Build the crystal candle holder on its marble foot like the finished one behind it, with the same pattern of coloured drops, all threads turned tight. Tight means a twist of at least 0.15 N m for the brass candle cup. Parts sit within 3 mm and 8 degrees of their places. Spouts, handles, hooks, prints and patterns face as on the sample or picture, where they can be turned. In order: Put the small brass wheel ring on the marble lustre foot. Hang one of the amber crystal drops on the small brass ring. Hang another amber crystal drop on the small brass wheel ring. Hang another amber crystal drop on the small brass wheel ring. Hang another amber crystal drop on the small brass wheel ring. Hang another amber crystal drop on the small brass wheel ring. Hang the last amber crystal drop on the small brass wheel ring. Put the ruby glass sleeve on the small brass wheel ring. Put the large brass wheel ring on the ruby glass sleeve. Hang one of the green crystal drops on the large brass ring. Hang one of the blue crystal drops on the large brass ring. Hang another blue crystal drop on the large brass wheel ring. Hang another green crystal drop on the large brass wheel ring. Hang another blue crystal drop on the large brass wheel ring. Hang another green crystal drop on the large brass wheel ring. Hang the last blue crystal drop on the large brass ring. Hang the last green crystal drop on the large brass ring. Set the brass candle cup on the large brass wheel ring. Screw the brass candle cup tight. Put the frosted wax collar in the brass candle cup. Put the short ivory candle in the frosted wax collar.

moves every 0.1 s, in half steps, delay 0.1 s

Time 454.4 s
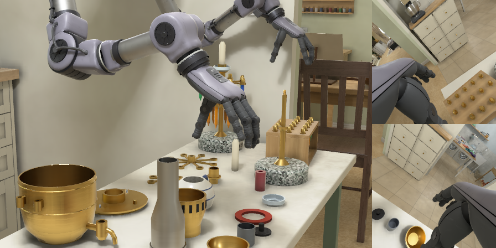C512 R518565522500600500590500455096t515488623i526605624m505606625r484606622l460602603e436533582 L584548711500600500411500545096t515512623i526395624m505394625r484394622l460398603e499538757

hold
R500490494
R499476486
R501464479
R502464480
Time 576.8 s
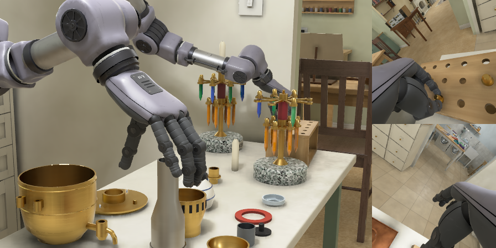C512 R491557444500600500588500453096t515488623i526605624m505606625r484606622l460602603e411530507 L576595699500600500405500469000t514464624i521443625m505457571r489460562l473462557e473530703

Lt503487496m500500497r500500497l500500498
Lm500500497r500499497l500500498
L500496503
L500482500m500500497r500499498l500499498
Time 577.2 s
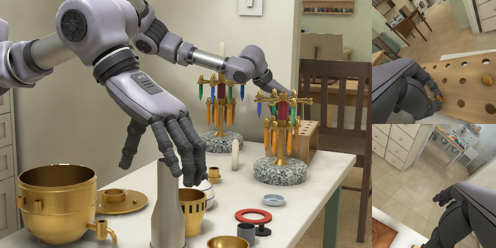C512 R491557444500600500588500453096t515488623i526605624m505606625r484606622l460602603e411530507 L576595699500600500405500469000t514464624i521443625m505456567r488459559l473462554e473530703

L500462500
L500434500m500500497r500499498l500499498
L500410503
L500394503
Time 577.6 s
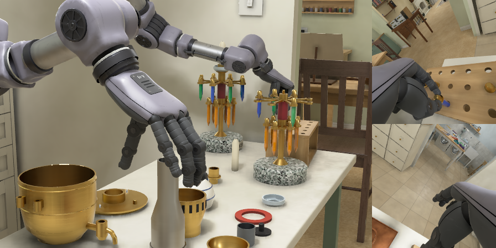C512 R490557444500600500588500453096t515488623i526605624m505606625r484606622l460602603e411530507 L576585699500600500405500469000t514464624i521443625m505456564r488458557l473461552e473526708

L501388501t504487496m500499499r500499499l500499499
L503386497
L504392493
L508404480
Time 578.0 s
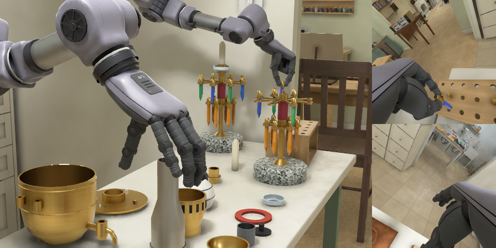C512 R490557444500600500588500453096t515488623i526605624m505606625r484606622l460602603e411530507 L576561699500600500405501469000t514464624i521443625m505456563r488457555l472460551e477507724

L512424470
L515440457
L521452448500498500500
L526468428
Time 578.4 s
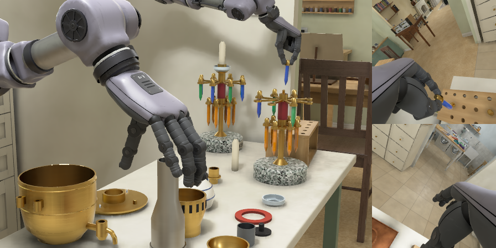C512 R491557445500600500588500453096t515488623i526605624m505606625r484606622l460602603e411530507 L579546692500600500405500468000t514464624i521443625m505455563r488457555l472460551e483493728

L531480414
L530490403
L526496393
L509500394
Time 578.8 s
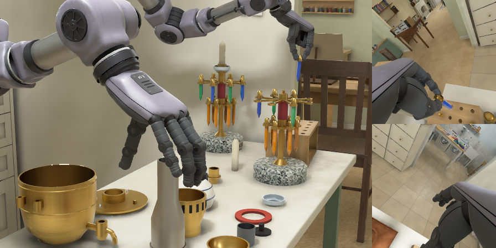C512 R491557444500600500588500453096t515488623i526605624m505606625r484606622l460602603e411530507 L585541674500600500405500468000t514464624i521443625m505455563r488457555l472460551e490522701

L493502396
L474502408
L457502411t505487496i499514494l500499500
L440502417
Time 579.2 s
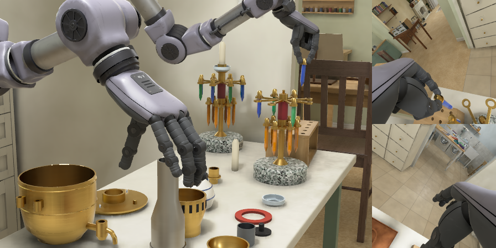C512 R491557444500600500588500453096t515488623i526605624m505606625r484606622l460602603e411530507 L582541652500600500405501468000t514464624i521443625m505455563r488457555l472460551e492533672

L428502422
L421506427
L419510428
L437514444
